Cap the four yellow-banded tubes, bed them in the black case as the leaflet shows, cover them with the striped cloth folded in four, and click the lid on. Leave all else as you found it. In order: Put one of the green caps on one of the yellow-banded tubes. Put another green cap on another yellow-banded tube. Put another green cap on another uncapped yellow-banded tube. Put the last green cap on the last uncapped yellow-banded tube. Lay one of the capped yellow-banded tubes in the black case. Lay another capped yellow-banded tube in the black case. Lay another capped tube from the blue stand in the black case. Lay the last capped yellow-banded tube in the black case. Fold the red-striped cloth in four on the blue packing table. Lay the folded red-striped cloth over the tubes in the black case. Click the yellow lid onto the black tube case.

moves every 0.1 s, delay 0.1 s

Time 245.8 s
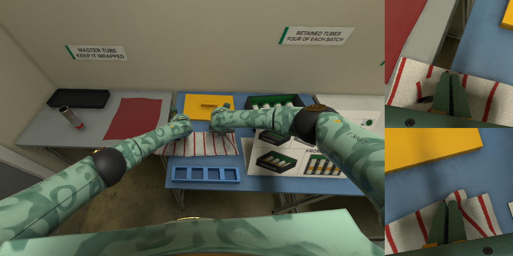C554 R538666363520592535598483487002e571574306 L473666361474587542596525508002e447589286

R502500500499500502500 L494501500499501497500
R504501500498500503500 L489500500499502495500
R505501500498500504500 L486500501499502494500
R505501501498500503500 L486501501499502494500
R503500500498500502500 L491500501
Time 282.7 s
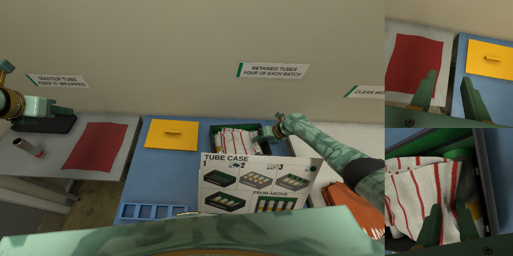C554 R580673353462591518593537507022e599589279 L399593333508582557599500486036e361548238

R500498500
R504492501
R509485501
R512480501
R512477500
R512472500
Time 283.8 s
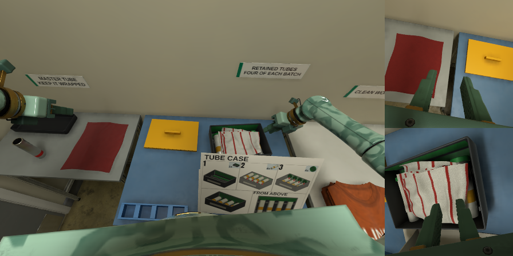C554 R585648352466593517594533506022e614578274 L399593333508582557599500486036e361548238

R466464482490497482500
R467465482491497482500
R474472485493498485500
R481480489494498489500
R490489494496499494500
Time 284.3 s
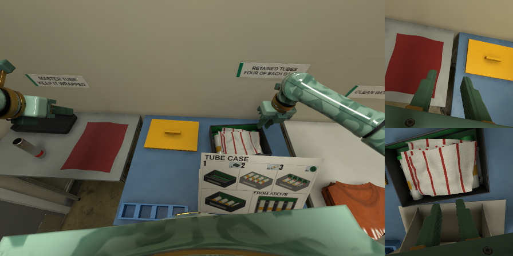C554 R571630344495600503600505507022e614570283 L399593333508582557599500486036e361548238

hold
hold
hold
hold
hold
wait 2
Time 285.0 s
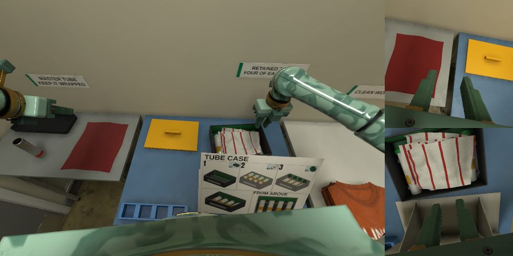C554 R568627343500600500600500508022e612569286 L399593333508582557599500486036e361548238

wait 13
R500499500501499500500
R504496501506498501500
R509491502512496503500
R515485503520494504500
R519480504525492505500
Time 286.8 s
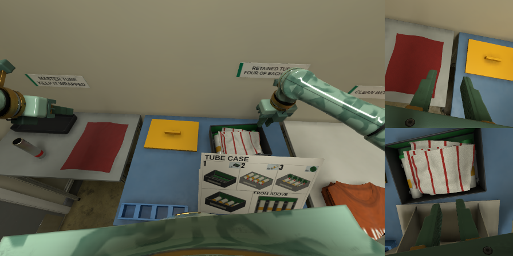C554 R570625343497599512599501512022e615568282 L399593333508582557599500486036e361548238

R520477505528492505500
R519477505527492505500
R514481503522493504500
R510486502516495503500
R505493501509497502500
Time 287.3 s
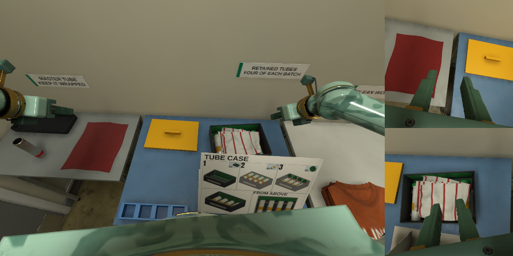C554 R579614345486585551596500526022e630558262 L399593333508582557599500486036e361548238

hold
hold
hold
B500499497
B501498490
B502495479
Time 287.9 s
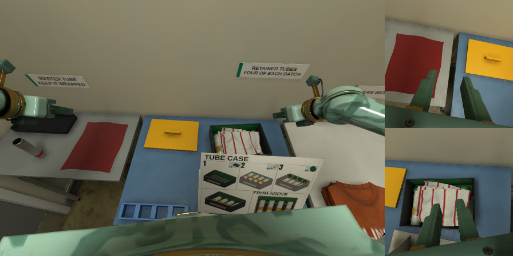C554 R580613346484582555596500528022e632555259 L399593333508582557599500486036e361548238

R501500501 B502493467
B502490456
B503488446
B504486437
B504485431
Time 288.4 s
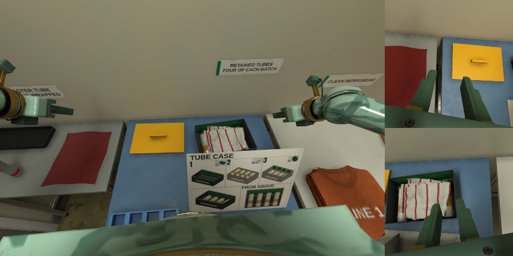C554 R580613346484582555596500528022e632555259 L399593333508582557599500486036e361548238

B504484425
B504483421
B504482419
B504482418
B504483420
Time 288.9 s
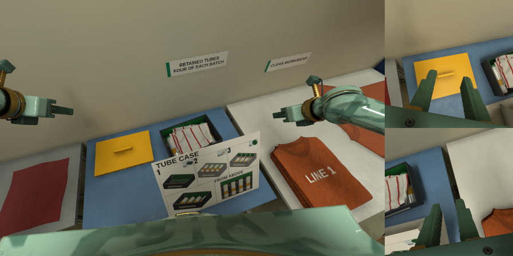C554 R580613346484582555596500528022e632555259 L399593333508582557599500486036e361548238

B504483424
B504484429
B504486436
B503488444
B503490453
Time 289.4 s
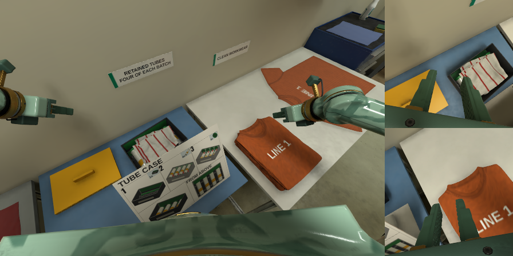C554 R580613346483582555596500528022e631555259 L399593333508582557599500486036e361548238

B502492464
R499499499 B501495475
B501497487
hold
hold
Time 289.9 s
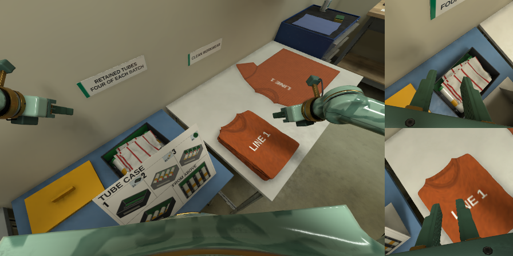C554 R580613346483582555596500528022e631555259 L399593333508582557599500486036e361548238

hold
hold
hold
L504508497496504502506
L509519494491508504500
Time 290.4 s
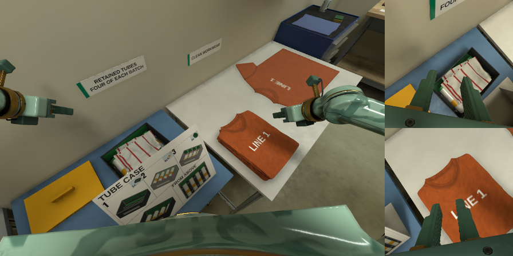C554 R580613346484582555596500528022e632555259 L399593333508582557599500486036e361548238

L514530490486513506500
L517537487483517508500
L520541486481519509500
L520542485480519509500
L519541485480519509500
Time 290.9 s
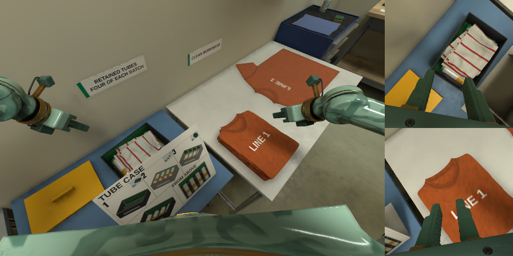C554 R580613346484582555596500528022e632555259 L407609327509594532592504462042e365559247

L518538486481518508500
L514529489485514507500
L509520492490509505500
L505510495495505503500
L502503498498502501500
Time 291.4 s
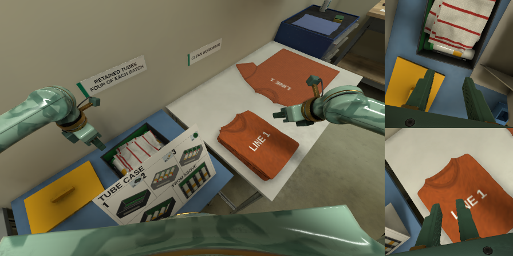C554 R580613346484582555596500528022e632555259 L414625321501600503578501438042e374569260

hold
hold
L491504496
L481510491500501500500
L470516485500502500500
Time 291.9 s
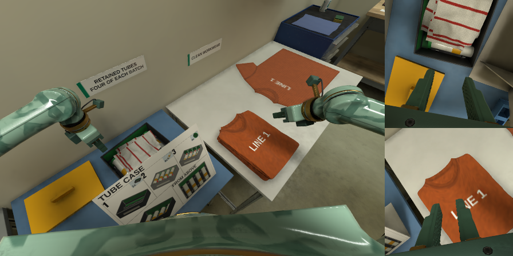C554 R580613346484582555596500528022e631555259 L414628320500600500576500435042e374569260

L462520481500502500500
L459521479500503500500
L458522479501503500500
L458522479501503500500
L458522479500503500500
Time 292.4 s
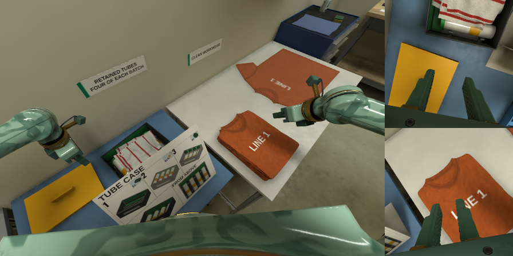C554 R580613346484582555596500528022e632555259 L395638311500600500573500432042e367565247

L458522479500503500500
L458522479500503500500
L458522479500503500500
L459522479500503500500
L459522480500503501500
